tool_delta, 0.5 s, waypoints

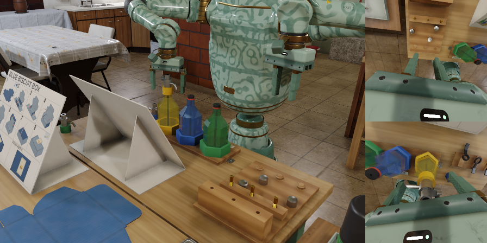R -54 400 1180, 0 100 0, -93 0 37, 110. L 264 283 798, -1 100 0, -63 -1 78, 39. Base. Camera 590, 0 42 91, 100 -1 0

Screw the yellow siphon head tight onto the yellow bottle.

R500500500500499375500 L500500500500500500500
